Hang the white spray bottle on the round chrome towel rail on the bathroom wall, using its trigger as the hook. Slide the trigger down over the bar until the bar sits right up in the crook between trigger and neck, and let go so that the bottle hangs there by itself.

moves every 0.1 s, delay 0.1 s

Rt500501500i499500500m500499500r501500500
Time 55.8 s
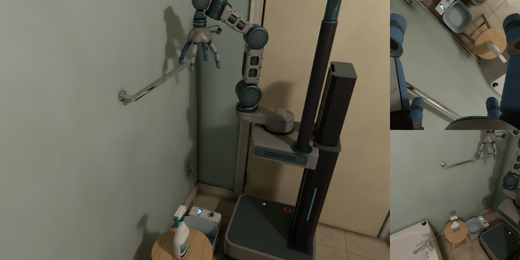C530 R505587564500600500464500407160t500407658i593500658m500593658r407500658e567559567

R500508496t500512500i488500500m500488500r512500500
R499521490
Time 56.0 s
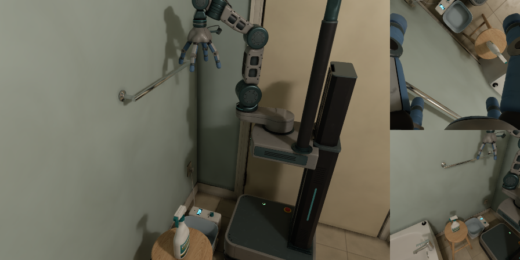C530 R505588564500600500463500407160t500408658i592500658m500592658r408500658e567559567

R498534484t500511499i489500499m500489499r511500499
R498543480t500510499i490500499m500490499r510500499
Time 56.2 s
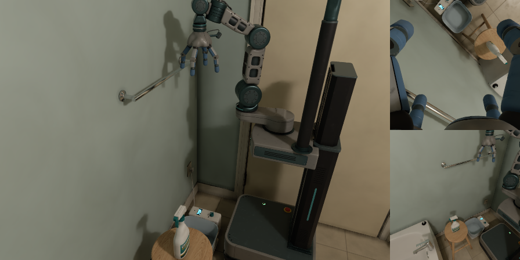C530 R505593561500600500463500407146t500418658i583500658m500583658r417500658e569559567

R498547478t500511500i489500500m500489500r511500500
R498548477t500504500i498500500m500498500r502500500
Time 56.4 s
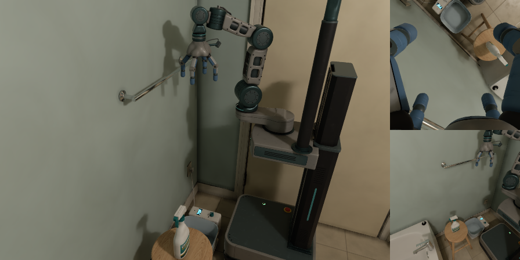C530 R504606555500600500463500407131t500425657i576500657m500576657r424500657e573559566

R498549477t500510501i486500501m500486501r514500501
R498549477t500504500i495500500m500495500r505500500
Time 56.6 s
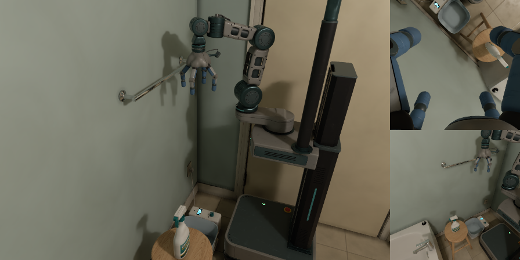C530 R504616550500600500463500407126t500428658i573500658m500573658r427500658e574560566

R498548477i496500500m500496500
R498548476t500506500i492500500m500492500r508500500
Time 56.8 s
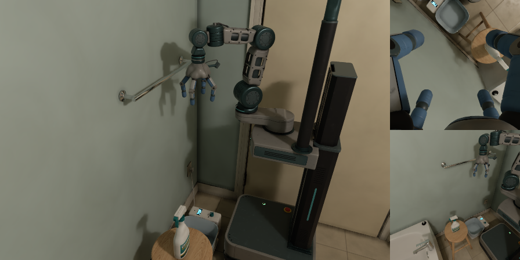C530 R503627546500600500463500407117t500432658i568500658m500568658r432500658e573559565

R498549477498498502500t500499500i500500499m500500499r500500499
R498549477496496504500t500499500r499500500
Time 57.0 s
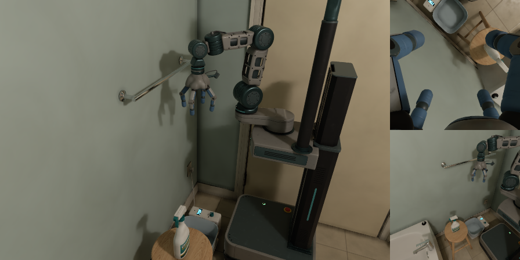C530 R503635542500600500464500407112t500434658i566500658m500566658r434500658e571559564

R499548478494495506500
R499548478492493507500i502500500m500502500
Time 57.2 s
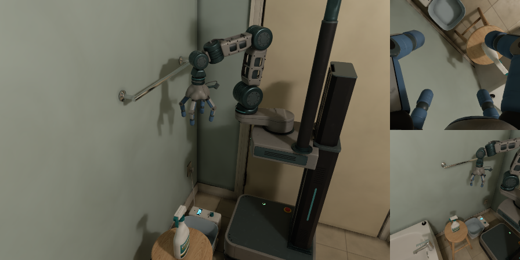C530 R502648536496600496468495405116t500432658i567500657m500567657r433500658e569559562

R499548478490491509500
R498549478489490510500
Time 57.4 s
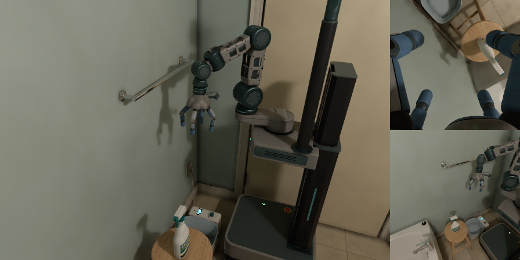C530 R502656532492599491472489404117t500432658i568500657m500568657r432500658e568559562

R498547479489489511500e476500501
R498545480489489511500e468503503
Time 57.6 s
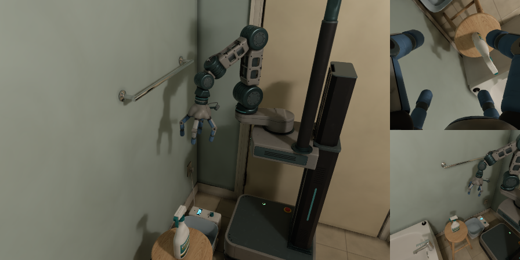C530 R502666527486598483481480404117t500432658i568500657m500568657r432500658e564559561

R499544481488489511500e461507501
R498543481488489511500e456514497
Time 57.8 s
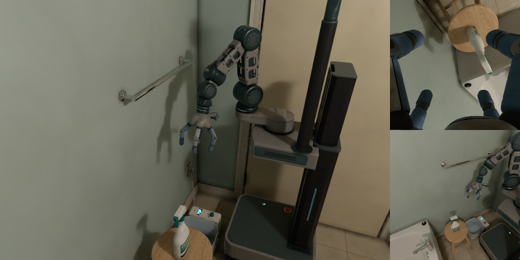C530 R501678521480594472493470405117t500432658i568500657m500568657r432500658e553560561

R498543481488489511500e453523493
R497543483488489511500e453534493
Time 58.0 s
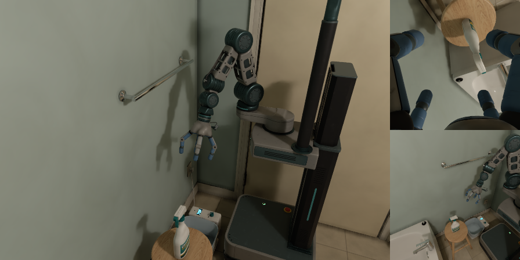C530 R501685518476591465501464407117t500432658i568500657m500568657r432500658e548562560

R497543483488489511500e456544495
R497544482488489511500e459552496
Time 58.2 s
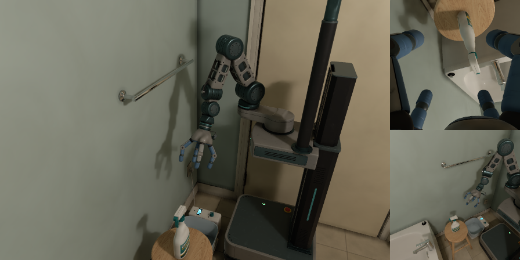C530 R500694514473585455511457410117t500432658i568500657m500568657r432500658e538569558

R497546481488489511500
R495548480488489511500
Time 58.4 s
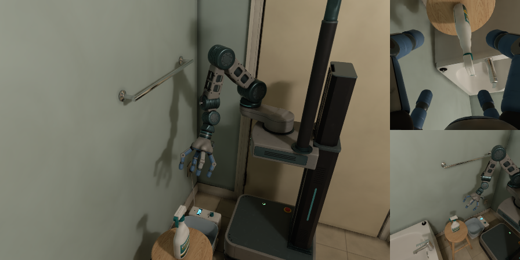C530 R500706509470577444524450417117t500432658i568500657m500568657r432500658e525586557

R495549480489489511500
R494550481490490511500
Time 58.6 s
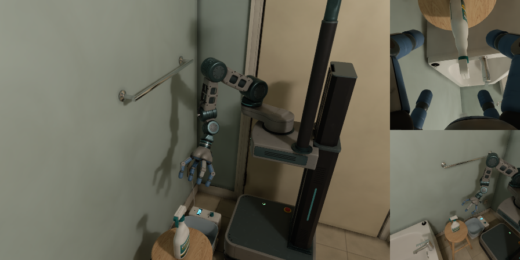C530 R499716504469571436535446423117t500432658i568500657m500568657r432500658e519601557

R494551482490491509500
R494550482491492508500
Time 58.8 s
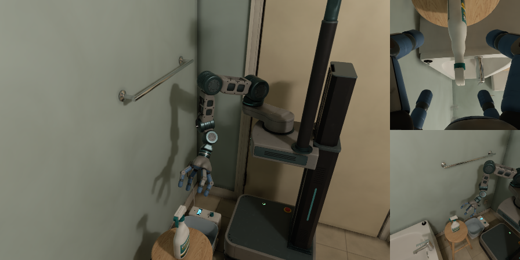C530 R498727500469564430543443430117t500432658i568500657m500568657r432500658e516618558

R495544484493494506500
R495535487496496504500
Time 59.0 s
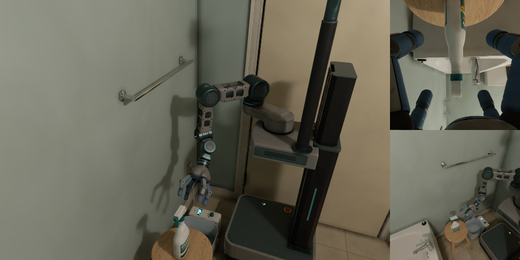C530 R497736496470559425549442435117t500432658i568500657m500568657r432500658e515631559

R496522492
R498510497
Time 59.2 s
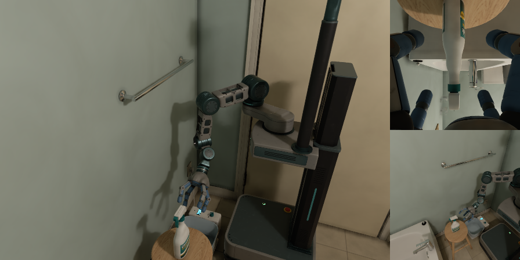C530 R496741494471558424551442437117t500432658i568500657m500568657r432500658e516638559

hold
hold
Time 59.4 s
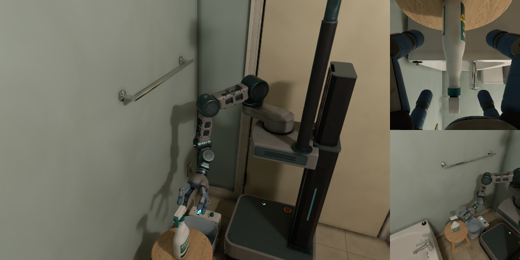C530 R496742494470557424551442437117t500432658i568500657m500568657r432500658e516639559

R499500499t500501500i499500500m500499500
R496505492t500505500i495500500m500495500r504500500
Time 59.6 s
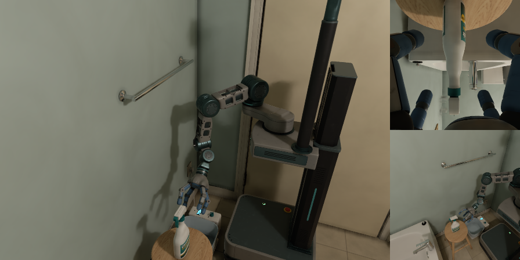C530 R496742494470557424551442436117t500432658i568500657m500568657r432500658e516639558

R492511483
R489517474t500505500i495500500m500495500
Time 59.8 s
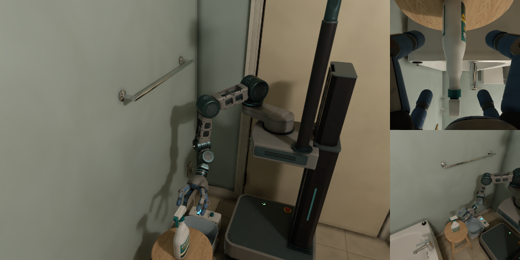C530 R494744490471557424551442437111t500436658i565500657m500565657r434500658e515641555

R486520468t500505500i495500500m500495500r504500500
R485523465t500505500i495500500m500495500r504500500
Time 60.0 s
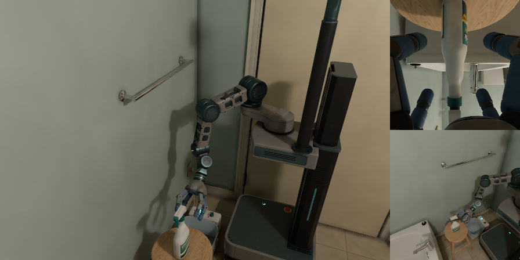C530 R491749484471557423551442437106t500438658i563500657m500563657r436500658e515645550

R486524465500501501500t500505500i495500500m500495500r504500500
R488522469t500505500i495500500m500495500r504500500
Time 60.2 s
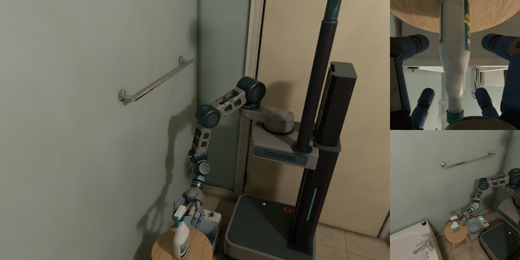C530 R489752478471557423551442437101t500441658i561500657m500561657r438500658e515648547

R490519474t500505500i495500500m500495500r504500500
R492515480t500505500i495500500m500495500r504500500
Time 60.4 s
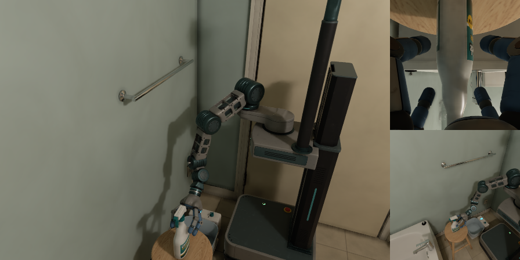C530 R486758470470557423551442437094t500444658i557500657m500557657r440500658e516655540

R494511486t500505500i495500500m500495500r505500500
R497505493t500505500i495500500m500495500r505500500
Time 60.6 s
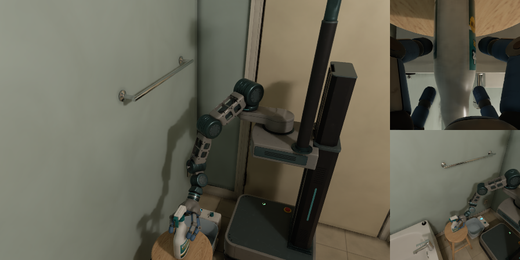C530 R485760467470557423551442437088t500447658i555500657m500555657r442500658e517658538

R499502498t500505500i495500500m500495500r505500500
Rt500501500i495500500m500495500r505500500
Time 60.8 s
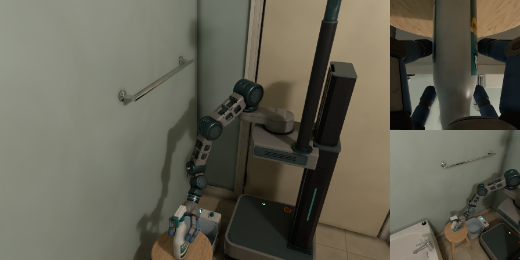C530 R484761466470557424551442436083t500450658i552500657m500552657r445500658e517659537

Rt500499500i499500500m500495500r505500500
R500499500m500495500r505500500
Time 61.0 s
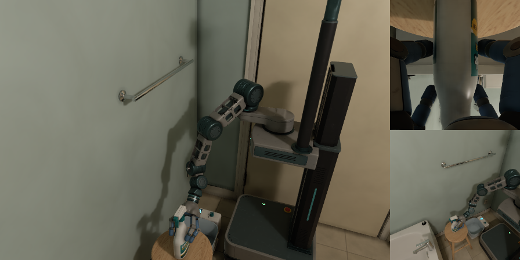C530 R484761466470557424551442436081t500449658i551500658m500549657r448500658e517659537

Ri501500500m500495500r505500500
Rm500495500r506500500
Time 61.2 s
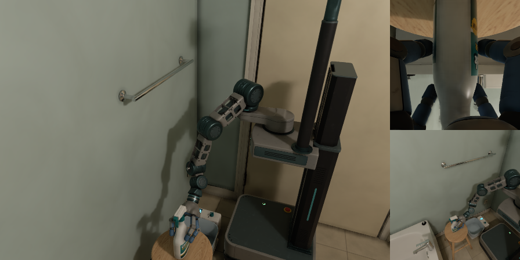C530 R484761466470557424551442436079t500449658i552500658m500547658r450500658e517659537

Rm500495500r506500500
Rm500500499r506500500
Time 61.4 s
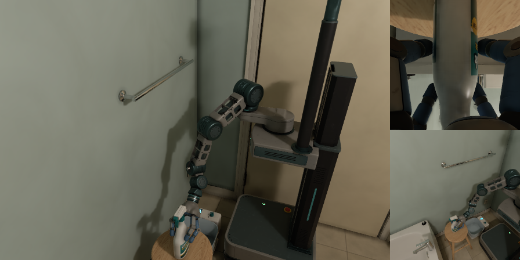C530 R484761466470557424551442436078t500448658i552500658m500545658r454500658e517658537

Rr506500500
Rt500505499i493500499m500493498r507500498
Rt500513497i480500496m500480495r519500494
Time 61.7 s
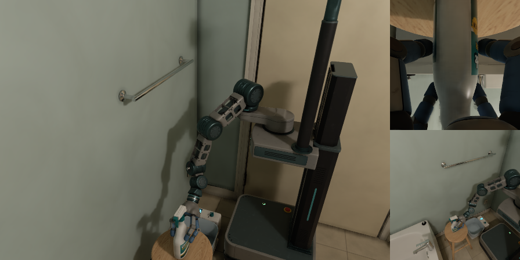C530 R484761466470557424551442436074t500451657i550500657m500544657r457500658e517658537

Rt500520495i469500492m500469490r529500489
Rt500520494i468500490m500468488r532500487
Rt500519495
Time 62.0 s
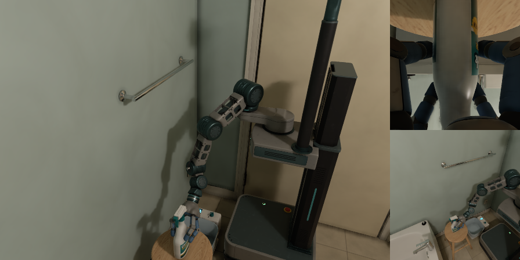C530 R484761466470557424551442436072t500452657i549500657m500543657r458500657e517658537

Rr531500488
hold
R500494500
R500483500
